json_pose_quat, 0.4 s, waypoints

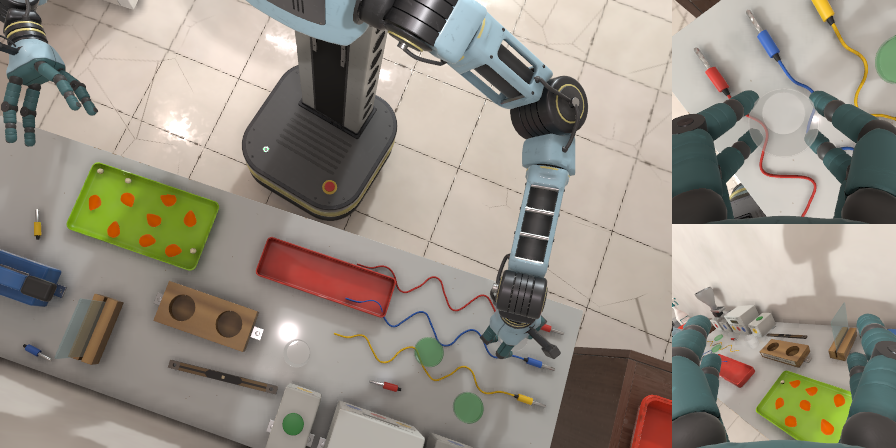R 478 -201 298, 63 77 -7, 71 -62 -33, 112, tips 19 -66 131, 19 66 131, -19 66 131, -19 -66 131. L 352 663 74, 14 34 -93, 93 -36 1, 38, tips 19 27 131, 19 -27 131, -19 -26 131, -19 26 131. Base. Camera 531 361 1136, -17 -9 -98, -52 85 1
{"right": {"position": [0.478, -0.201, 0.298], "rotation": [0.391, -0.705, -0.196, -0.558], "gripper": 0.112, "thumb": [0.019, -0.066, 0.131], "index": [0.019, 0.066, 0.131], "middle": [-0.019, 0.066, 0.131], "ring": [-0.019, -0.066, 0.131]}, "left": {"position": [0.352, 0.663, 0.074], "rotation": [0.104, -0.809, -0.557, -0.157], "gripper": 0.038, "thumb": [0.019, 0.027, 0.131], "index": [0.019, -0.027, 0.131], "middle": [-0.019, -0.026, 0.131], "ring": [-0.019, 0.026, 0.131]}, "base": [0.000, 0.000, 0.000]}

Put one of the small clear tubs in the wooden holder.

{"right": {"position": [0.479, -0.201, 0.298], "rotation": [0.391, -0.705, -0.196, -0.559]}, "left": {"position": [0.387, 0.592, 0.127], "rotation": [0.082, -0.875, -0.446, -0.168], "gripper": 0.023, "thumb": [0.019, 0.021, 0.129], "index": [0.019, -0.017, 0.128], "middle": [-0.019, -0.018, 0.129], "ring": [-0.019, 0.018, 0.129]}}
